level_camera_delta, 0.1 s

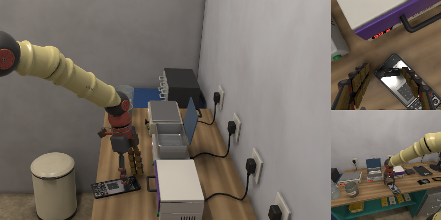R -73 786 1045, 19 98 -4, -34 2 -94, 75. Camera 811, 2 45 89, 100 -6 0

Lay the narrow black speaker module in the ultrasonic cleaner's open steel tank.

R499501500500500500493
